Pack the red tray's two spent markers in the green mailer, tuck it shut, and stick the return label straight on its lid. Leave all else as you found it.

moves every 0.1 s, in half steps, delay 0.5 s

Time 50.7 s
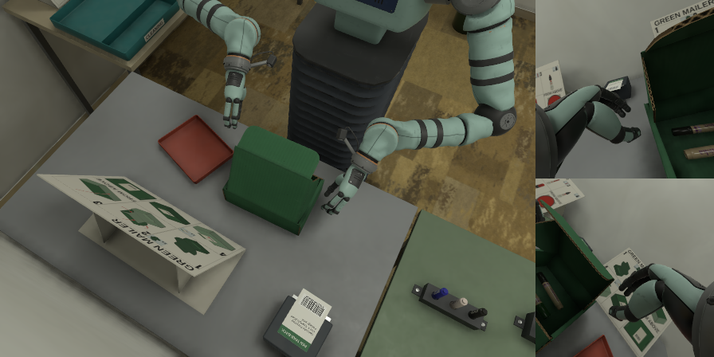C563 R479691389491591460481459411030t512518605i518560605m503561606e441664486 L536717346448585490518523596031t513482605i518439606m504439605e637687387

R549472459t500487500i500513500m500513499e520512432 L477506502
R560466451e530516417 L472506502
R565462450e537516411 L475510501
R567462450e541510413 L481512502
R566464452e545504417 L490510502
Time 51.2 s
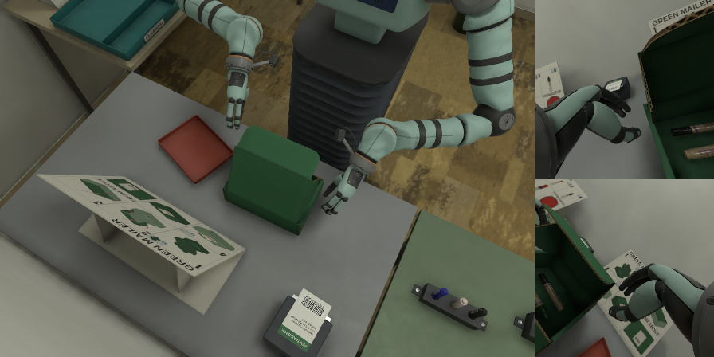C563 R483689386492591460481460411035t512516605i518563605m503563606e442665481 L534718346449585490519523596031t513482605i518439606m504439605e635688387

R564470451e549502424 L497510501
R560492456e548506439 L501510503
R553512461e543510454 L501508503
R538524472 L499510502
R523528485 L498512499
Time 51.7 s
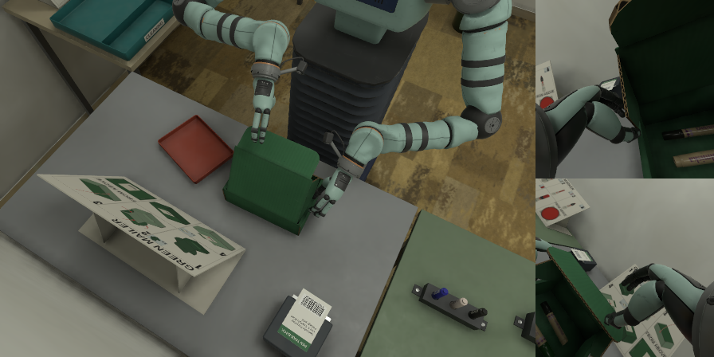C563 R500681372491592461481460410056t512505605i518574605m503574605e453668457 L528721346449585490519523596031t513482605i518439606m504439605e629690387

R512532499 L498512499t498503501
R506536510 Lt497504501
R503534513 Lt496504501
R502526510 Lt495505501
R500514504 Lt495506501
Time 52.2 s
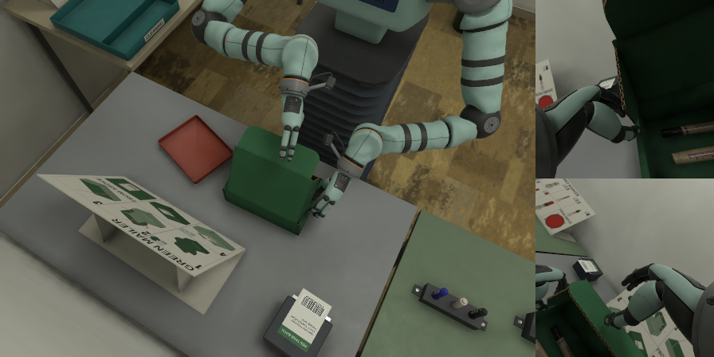C563 R513684363491591461481460411056t512505605i518574605m503574605e463670446 L529723346448585490519523596028t515480604i518439606m504439605e629690387

Lt494507501
Rt501498500
Lt493507501
Lt493508501
hold
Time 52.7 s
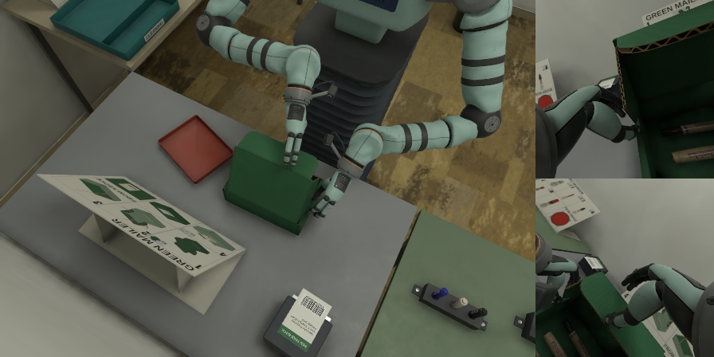C563 R514692365491591460481459411055t512506605i518574605m503574605e464675449 L529723346449585490519522596028t515479604i518439606m504439605e629690387

R498500499 Lt493509501
R497500496 Lt492509501
Rt500498500
Lt492510501
hold
Lt491510501
L497514501498504499500t491511500
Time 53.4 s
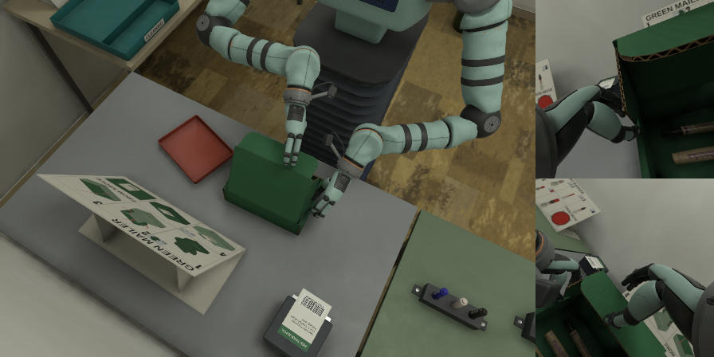C563 R514692365491591461481460411057t513505605i518574605m503574605e464675449 L529723346448585490519522596028t514480604i518439606m504439605e629690387

Rt500500499 L496514500498516499500e510480480
L494514499498524499500
L495514497498526499500t491512500
Rt500501500 L496514500498524499500t492512500
L496514500498520499500
L496514500500516500500t492512500
Rt500502501 Lt492512500
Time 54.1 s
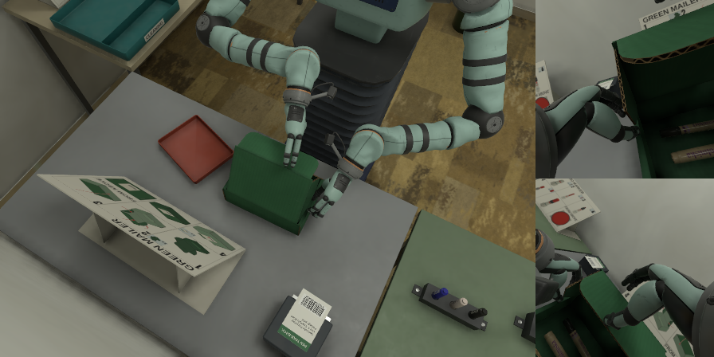C563 R514692365491591460481460411057t513504604i518574605m503574605e464674449 L528722346448585494526523594029t513480604i518439606m504439605e630686383

L498512504i500500499
L498512504t491512500
hold
Rt499502500 Li500501500
Lt498500500i500502500m500502499
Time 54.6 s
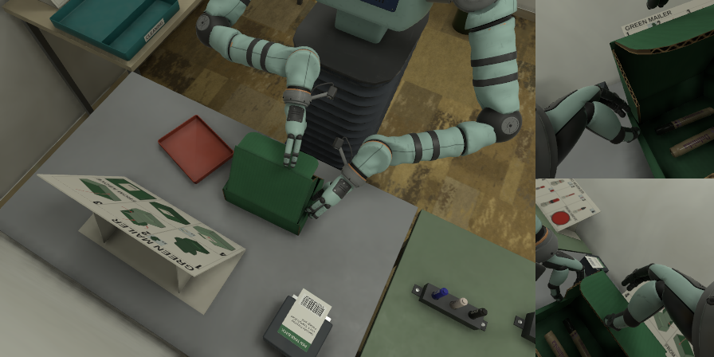C563 R514692364491592461481460411057t513504604i518574605m503574605e464674449 L527723346447585504543523587030t513481604i518439606m504439605e632679377

R496484503t500505500i500495500m500494500 Lt500491499i500506500m500504499
R494462508t500510500m500490500e489486495 Lt501485496i500510498m500506498
R475454514499498497500t500504500i500495500m500495500 Lt500488497m500504499
R446460520498494495500t500504500i500495500m500495500 Lt497510502i501496501m500497501
R425476525497490492500t500503500i500495500m500497500 Lt497517504
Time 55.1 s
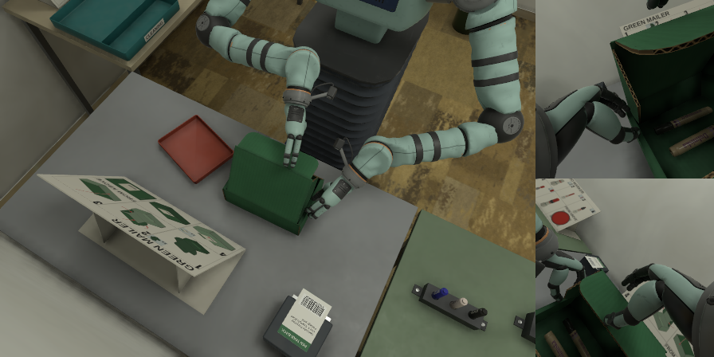C563 R514692364491592461481460411056t513505605i518574605m503574605e464674449 L527723346447585504543522587030t513481604i517439605m504439605e632679377

R438492523497492492500t500502500i500499500m500499500 Lt497520504
R511498501499502502500t501511498i500493499m501497499 L500496504t497518502
Rt501520496i500488498m501493499 Lt497514501
Rt502523494i500484497m500491498 L504498497t500501500
Rt501518495i500487497m500493499 Lt501495500
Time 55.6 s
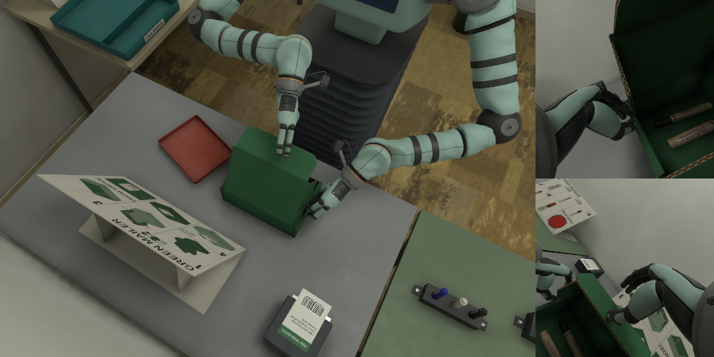C563 R506683367495591460483459410042t513512605i518567605m503566605e454668455 L527724346448585504543523587014t514470602i517445604m504443605e632680378

Rt501509497i500493498 Lt501493500
Rt498483505i500510503m500504502 L498496504t501495500
R495498506501498498500t498478505i500515503m500508502
R462500515501494494500
R422504526498490490500e435466577
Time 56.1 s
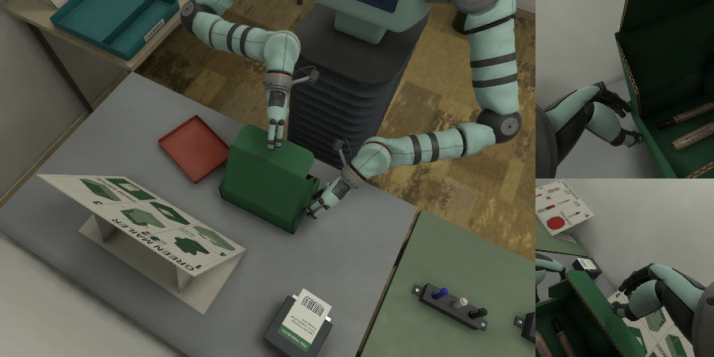C563 R505683367495591459483459410011t514532601i518553603m504558603e455670454 L527724346448585504543523587036t512489605i518440606m504440605e632680378

R402506532497488487500e432454593
R398510530497488487500e443454592
R405520525495488487500e459458583
R416530517496486485500
R445548502497488487500
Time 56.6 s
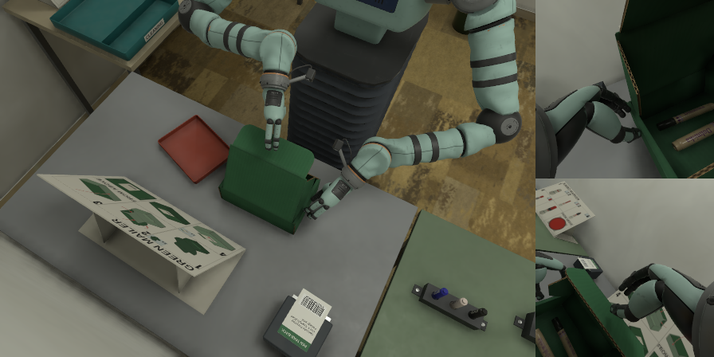C563 R499684370500591459484460410033t513518604i518563605m504563605e448666463 L527724346447585504543523587030t513483605i518440606m504440605e632680378

R478564489496490489500
R505564485498492490500
R522548486499494493500
R530528493
R530512499
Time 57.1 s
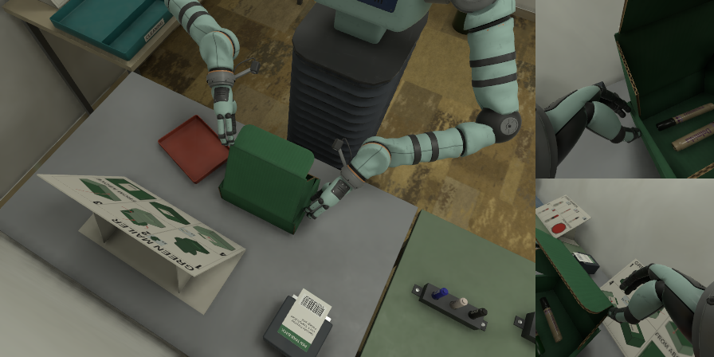C563 R474690376516589457490458410036t512515604i518564605m504564605e438657482 L527724346448585504543523587030t513483605i518440606m504440605e632680378

R523506507497500501500 Lt501499500
R516504512496500500500t502500501
R508502511t503500501
hold
Rt504500500 Lt503499499
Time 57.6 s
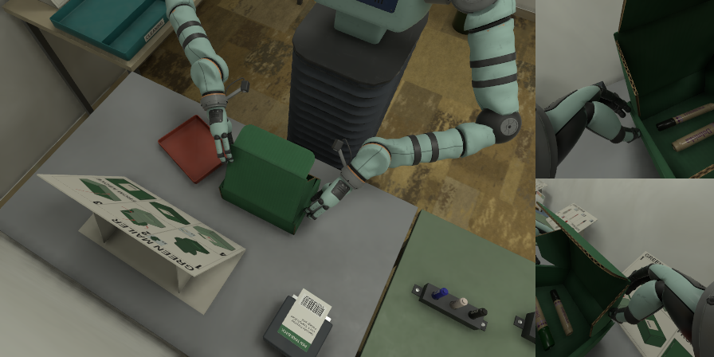C563 R477704372524587457493458410036t511515604i518564605m504564605e442665480 L527724346448585504543523587030t512483605i518440606m504440605e632680378

Rt504500500
Ri500499501 Lt504499499
hold
Rt503500500i500499500
Lt505499501
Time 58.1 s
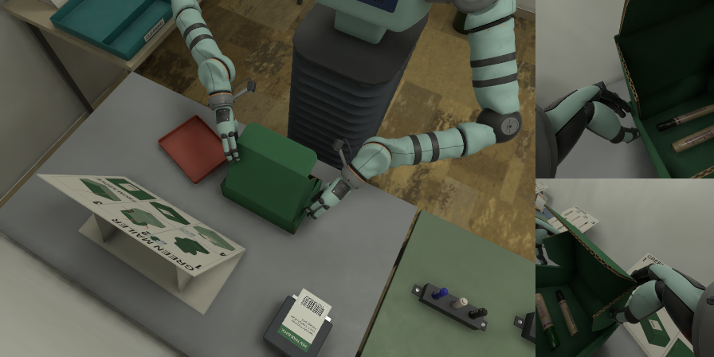C563 R480705374523587456493456410037t511515605i518564605m504564605e443667482 L527724346448585504543523587030t511482605i518440606m504440605e632680378

hold
Rt503501501
hold
R502498501 Lt505500500
Rt502502500
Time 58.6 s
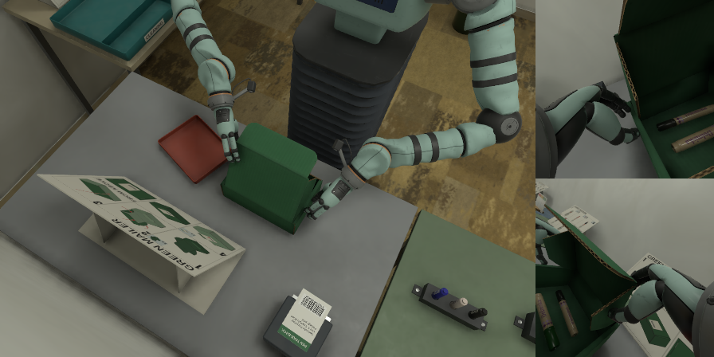C563 R480705374523587456493456410037t513514604i518564606m504564605e443667482 L527724346448585504543523587029t511482604i518440606m504440605e632680378

R502498501500502500500
R500496504500506500500 L498488499
R498494508503512499500 L496478496500502500500
R499494506503512499500t502501499 L492480498
Rt501501499 L488490505t498500500
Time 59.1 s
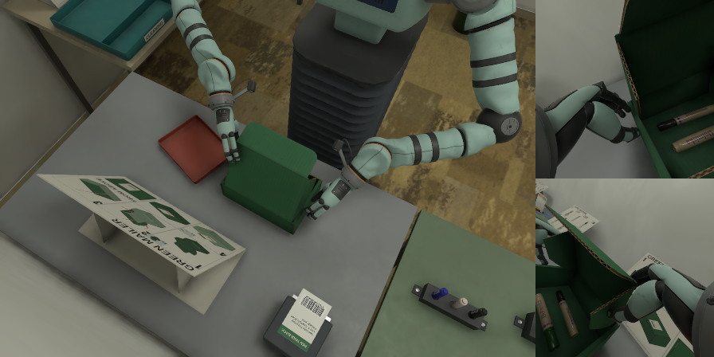C563 R480705374523587456493456410037t513514605i518563605m504564605e443667482 L527724346448585504543523587029t512482605i518440606m504440605e632680378

L488496510t497500500
Rt500501500 L492504507t497500500
L496508504t498500500
L498510504
R503500504497500501500t501502500 L500508504i500500499
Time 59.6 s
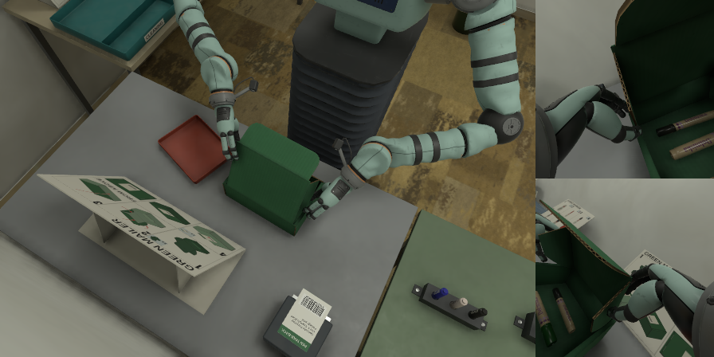C563 R479705375521587456486458410036t514515605i518563605m504564605e445670483 L526721345448585504544523587030t516482605i518440606m504440605e631679376

R504502506496500500500
R505504509496502500500 L499506502
R506504510496502500500t501502500 Lt497502500
R505504507 Lt497503500i500501500
Lt496503501
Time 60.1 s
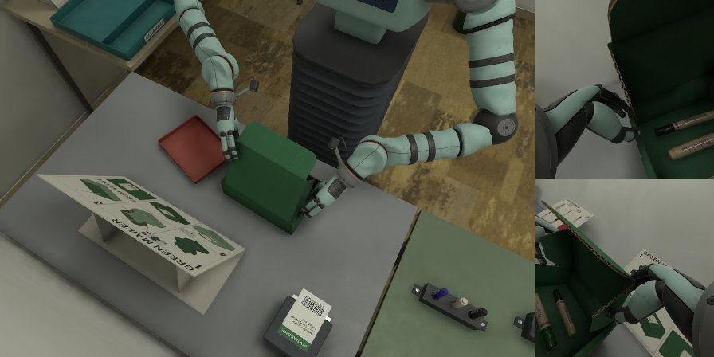C563 R479704375520587456486458410037t513514604i518563605m504564605e445671484 L524722346448585504544523587029t514481604i518439606m504440605e630680377

Lt496504501
Li501500501
Rt502501500 Lt495504501
R502496501500504500500 L497506501500506500500t495505501
R501492503500510500500 L496506503500514500500
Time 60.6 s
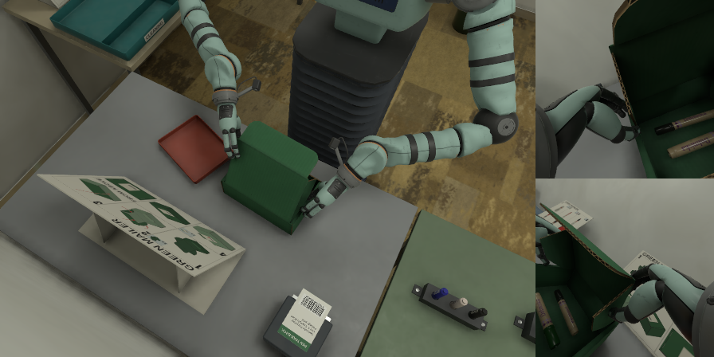C563 R480706377520586453486455412036t512516604i518564605m504564605e447674486 L524723346448585504544523587028t515480604i517439605m504440605e630680377

Rt502500500 L497506501497516501500t494505500
R502494501498504499500 L499506502498514499500t494506500
R504500504 L499506502
R505504507496502500500 L499506502500504500500
R506508510 Lt493506500
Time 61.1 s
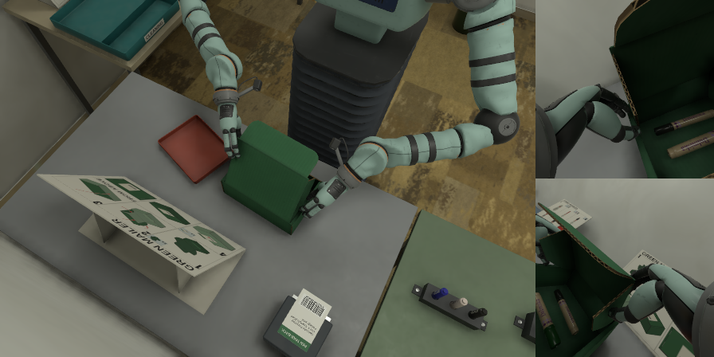C563 R480705377518586452483455412036t512515604i518564605m504564605e448675487 L524722347448585507548522585028t514480605i518440605m504440605e630678375

R507510512496500500500
R508512511495500502500 Li501498500
R508512511495502502500 L502506501497498501500t492507500
R505508507
Rt503500500 L501506503
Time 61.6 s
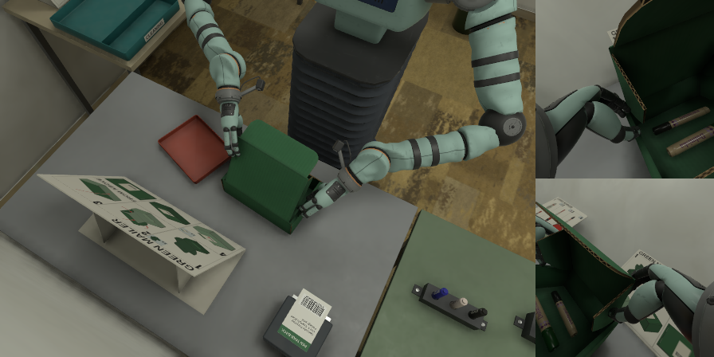C563 R481706378518585450481453414036t512515604i518564605m504564605e450678489 L523722346449585511554522581028t514481604i518440605m504440605e630675373

Lt492507500i500497500
Lt491507500
hold
Ri500498500 Lt491508500
Li501497501
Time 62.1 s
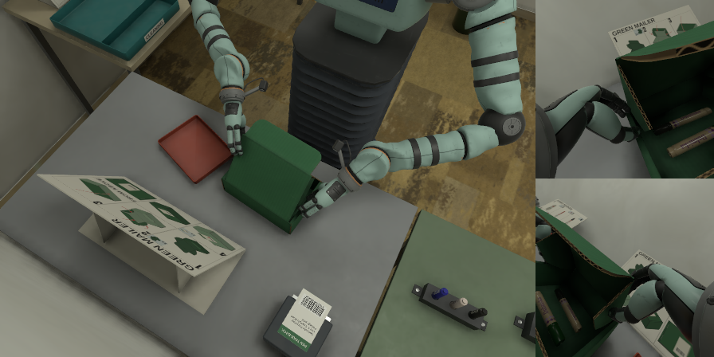C563 R482709380516583447481450416036t513515604i518564605m504564605e453682492 L523722346448585510553523582028t514481604i518440605m504440605e630676373

R506500505500502500500t502499501 L502506501500498500500
R511504514500506500500 L502506501500494500500t491508500i502497501
R511508519503506499500 L504506502498490499500t491508500
R512514517507502499500t501500500 L504508502498488499500
R510520516510498498500i500497500 L504508502498486499500i500501500
R510522516513496497500 L504508502500486500500t494508501
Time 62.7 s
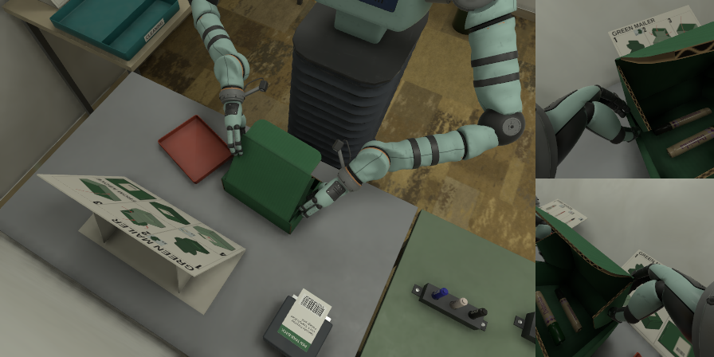C563 R482709381516583447480450416036t513515604i518564605m504564605e454683493 L523722346448585510552523582029t513481604i517439605m504440605e630676373

R514518518514496498500t500501500i500496500 L504508500500488500500i499502500
R514514520513496500500 L506508501498488499500e497516514
R512512517512498499500m500499500 L504510502498490499500t495508500
R509512509510498498500t499500500i500496500
R506510505507498499500m500498500 L502510501t495508500
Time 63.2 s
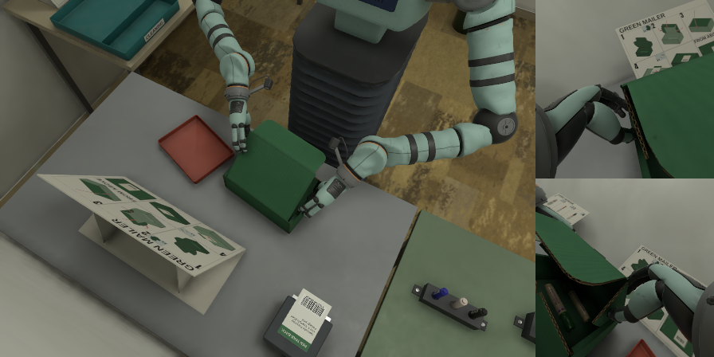C563 R485714386517586452479456413038t514514605i518565606m504564605e455684495 L524722346447585504543522587030t510482604i519438606m504440605e630681377

R504506502i500496500m500498500 L502508501498498499500
R498496499497500501500i500496499 Lt496508500
R494484495493502501500i500497499m500498500e495496502
R487474487490502502500e495494497
R479470479490502502500m500501500
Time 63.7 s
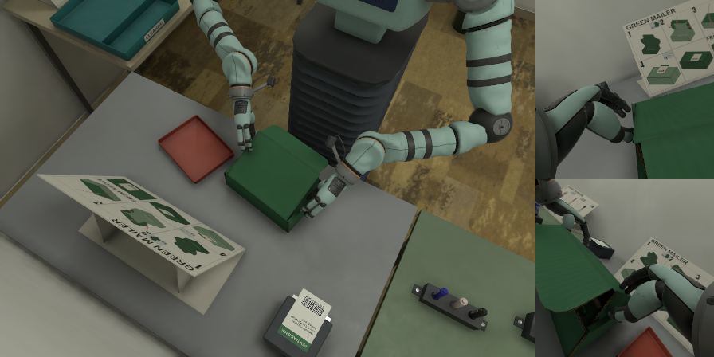C563 R488718390519590461480465409037t513515605i518564606m503565605e453682495 L524722346448585501537522590030t511482605i518439606m504440605e629683379

R470468483493502501500i500501500m500501500
R465462494496504503500i500503500 Lt496507500
R471448510503510508500 Lt497507500
R483436525505516516500
R498436530507520521500
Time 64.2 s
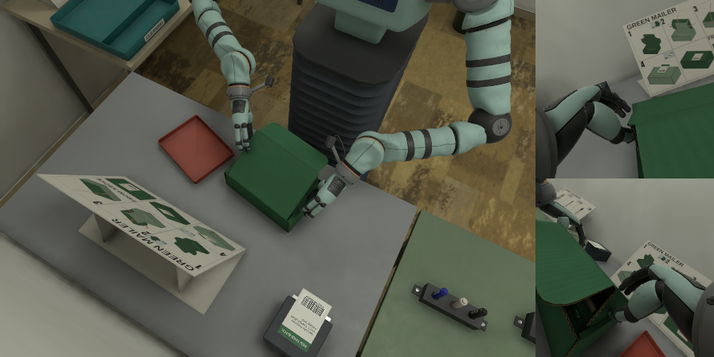C563 R485713386517588455480459411034t513515605i518560605m503563605e452681495 L524722346448585500537523590031t512483605i518439606m504440605e629683379

R512442530509524522500e506510483
R520452528508522520500e516520472
R523460520507518517500e522528469 L502508501
R516476512504512511500 Lt497507501
hold
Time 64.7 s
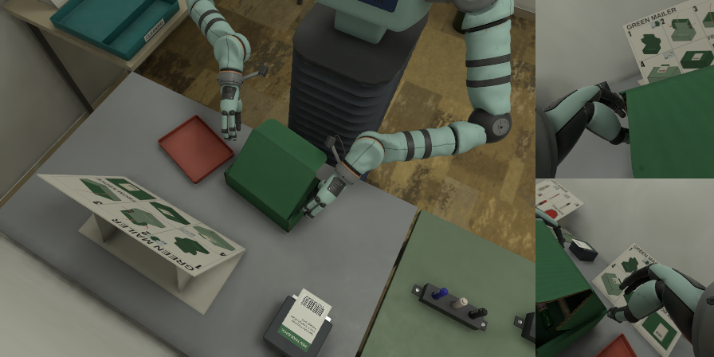C563 R478700390503590456474458413036t513515605i518563605m503564605e449677495 L524722346448585500537523590031t512483604i518439606m504440605e629683379

Lt497506501
R500498500
hold
hold
R502498501
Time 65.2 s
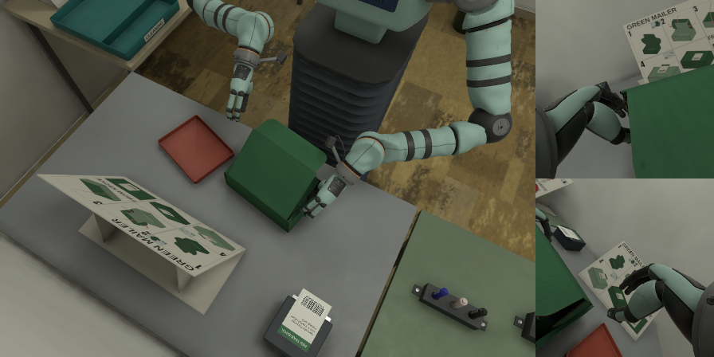C563 R482691395486591461468459415036t513515605i518563605m503564605e453682490 L524722346448585500537523590030t512482604i518439606m504440605e629683379

hold
R501498503
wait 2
R521496490t500499500i500502501m500501500 L499508502500506500500
R543496481500502500500t500493500i500507501m500507500 L499510502500510500500
R563496471500504500500t500490500i500510500m500510500
R576494464500506500500e564540424 L502510501497502501500t497506500
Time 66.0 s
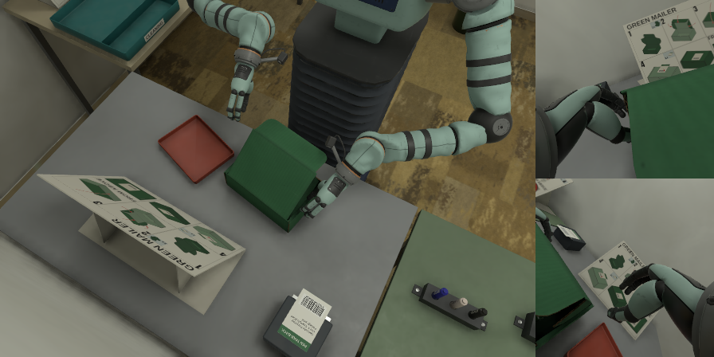C563 R482691395486591461468459415036t513515605i518563605m503564605e453682490 L524722346448585500537523590030t513482605i518439606m504440605e629683379

R581492462500506500500e572534422
R583492463500504500500e578528427
R581496462500504500500e577520435 L499508502
R576502464500504500500e572512444 Lt495505501
R564514465e554504458
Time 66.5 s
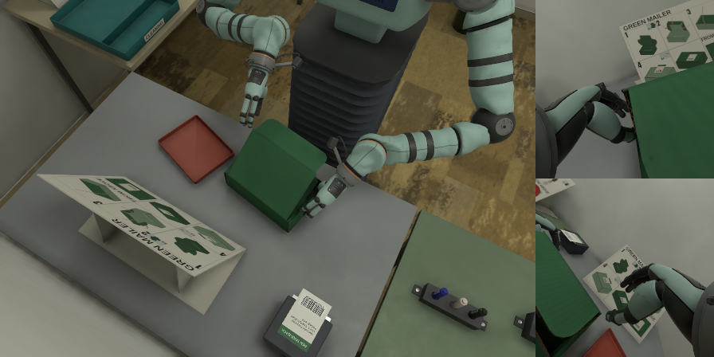C563 R495691389485591462465459416053t513507605i518572605m503572605e464690477 L524722346447585503541523588030t513482605i518439606m504440605e630681378

R550528467498502499500e536498468
R533532474e519496480
R519530480e505496489 Lt494505500
R505532489e496498498
R498532495e489498504
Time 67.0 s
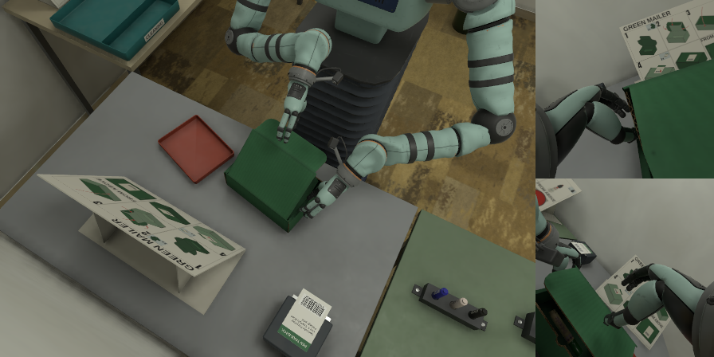C563 R516692378483591463462459417056t513505605i518574605m503574605e484695460 L524722346447585503541523588031t514483605i518439606m504440605e630681378

R492532494
R490532493t500500499 Lt494504500
R487530489
R487524487 Lt494504500
R489514490
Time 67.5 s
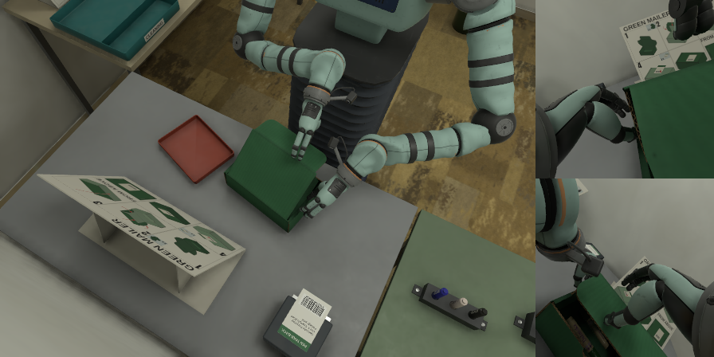C563 R521702373483591463461459418056t513505605i518574605m503574605e486694458 L524722346447585503541523588030t514482605i518439606m504440605e630681378

Rt500502500
hold
Lt494504500
R498500499500500500500t499503501
R493506492
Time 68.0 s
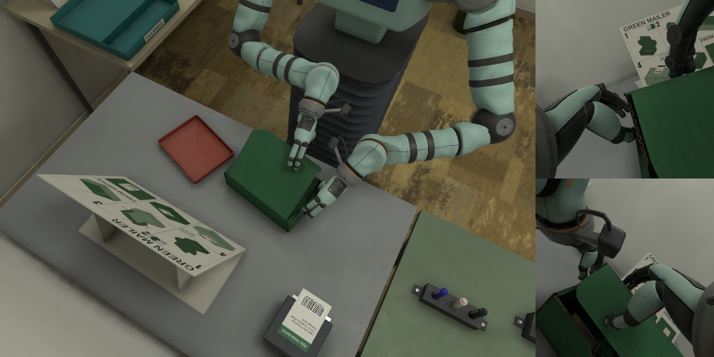C563 R518709370483591463461459417057t513504604i518574605m503574605e483693458 L524722346447585503541523588030t513482604i518439606m504440605e630681378

R485512486
R483516485
R485516486t499503500
R491510491t498504500
hold
R496500498
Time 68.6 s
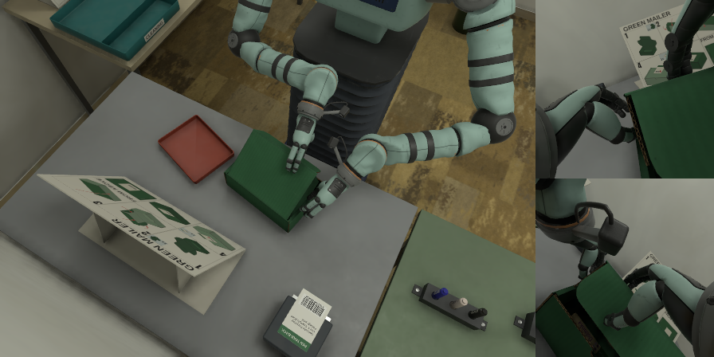C563 R517710369483591463461459417057t513504605i518574605m503574605e482692457 L524722346447585503541523588030t513482604i518439606m504440605e630681378

hold
hold
R496504498503500499500e494494495
R496510496 L499510502
R496518498503500499500
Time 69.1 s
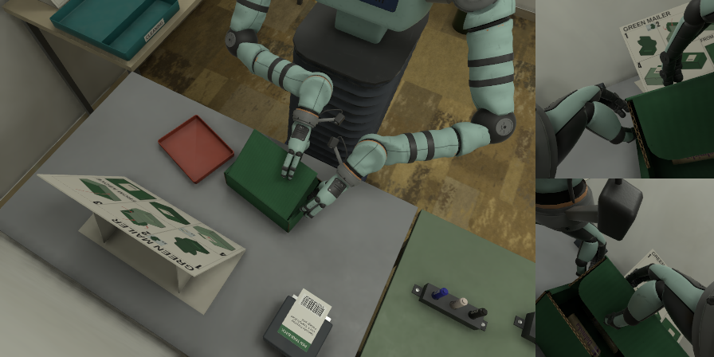C563 R515713367483591463461459417056t513505605i518574605m503574605e481692457 L524722346447585503541523588030t513482604i518439606m504440605e630681378

R499522502504500497500
R501522503505500498500
R501522503505498498500
R503520504i499497501
R504516506505500498500
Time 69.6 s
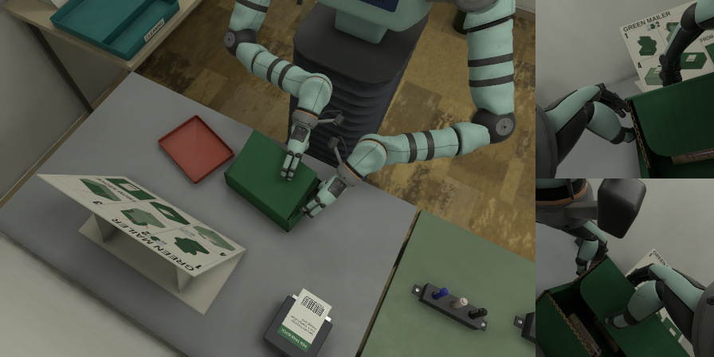C563 R515714366484592464461461417056t512505605i518574605m503574605e481691456 L524722346447585502541523588030t513482604i518439606m504440605e630681378

R509504513t500506500i500495500m500498500
R515494519t501508500i500493500m500496500
R519494520
R517500520t500506500e505506507
R514510518t500503500 Lt494504501
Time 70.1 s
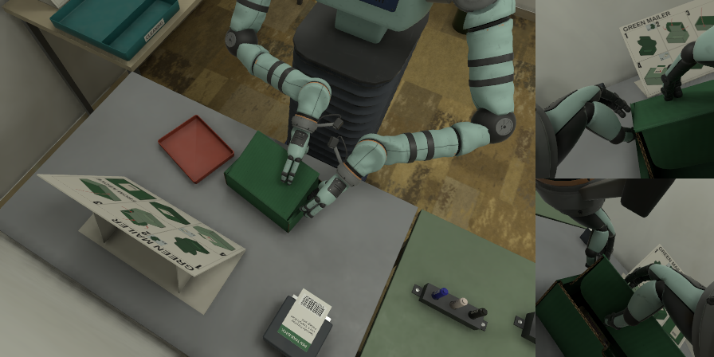C563 R516719367485593467460464416059t512504605i518576605m503576605e482692457 L524722346447585502541523588029t513481604i518439606m504440605e630681378

R511518514t499495500i500499500m500499500
R509524509t500494500
R505526507
R502524505i501499500m501498500 Lt494505500
R501524503t500499500m501497500
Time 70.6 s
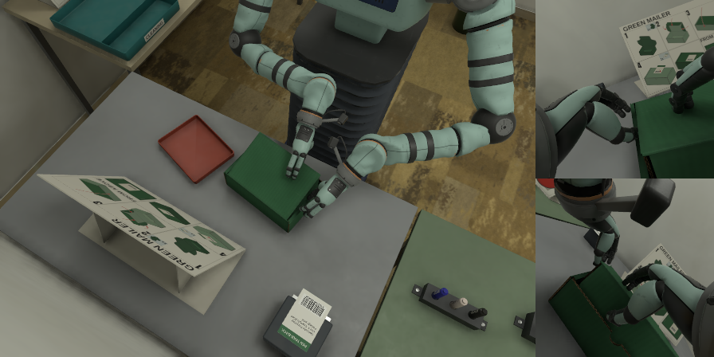C563 R519719371485594468460465415051t513511605i517574605m503575605e484694459 L524722346447585503541523588030t513482604i518439606m504440605e630681378

R502518501m501496500
R502512501
R500508500m500496500 Lt494506500
Ri499500500m500495500
Lt495506500
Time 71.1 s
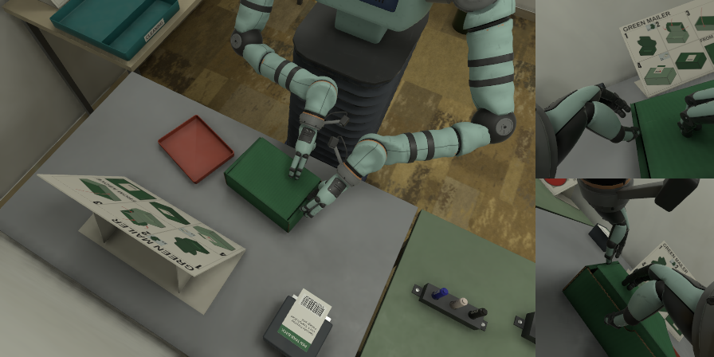C563 R521726373485594469460465415057t513505605i518574605m503576605e485695461 L524722346447585503541523588029t513481605i518439606m504440605e630681378

hold
R499500502t500502500i500496500 L500506500t495505500i500501499m500501500
R500486504t500508500i500491500m500491500e494498499 L506482501
R498470508t500511500i500487500m500488500e493498501 L518458495496500498500
R488454514500502496500t500511500i500488500m500488500e488500510 L532458467484498497500t501499500
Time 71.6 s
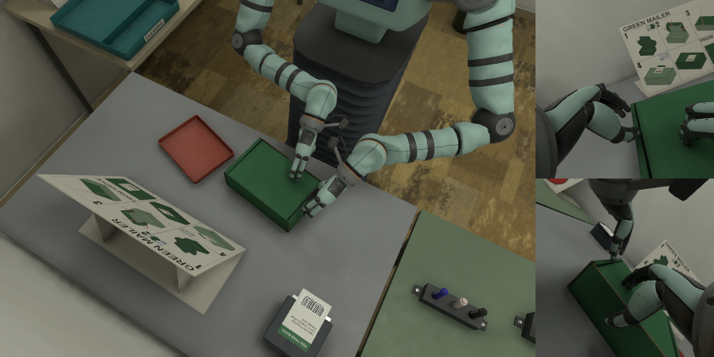C563 R521728373485594468460465415057t513505605i518573605m503576605e485695461 L524722346447585503541523588029t513481604i518439606m504440605e630681378

R475450519500504491500t500510500i500488500m500488500e480500517 L544474437471494495500t504496500
R451462518499508484500t500510500i500495500m500489500e467496526 L549488419467492495500
R429474517500512478500t500505500i500495500m500495500e456492534 L545498413467492495500
R420478514499512475500t500504500m500497500e453490537 L536506413466492492500
R420480514498512477500t500503499e453488537 L524512416464492491500t501499500
R420480514498512477500t501512497i500492498m500495499e454484535 L508516421463492493500
